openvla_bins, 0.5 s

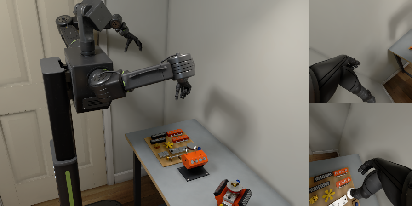R 132 -30 1518, -19 95 26, 52 -13 84, 49, tips 13 9 105, 20 71 106, 5 72 105, -8 34 55, -18 33 50. L -132 -326 1772, -2 89 45, -92 16 -36, 81, tips 13 10 103, 18 -89 104, 3 -90 105, -11 -90 102, -24 -88 86. Base. Camera 940, 2 -89 -45

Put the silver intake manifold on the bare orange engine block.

128 209 126 152 35 96 168 128 128 128 128 128 128 128 128 128 128 128 128 128 128 129 128 128 128 128 128 128 255 128 128 128 128 128 128 128 128 128 128 128 128 128 128 128 128 128 128
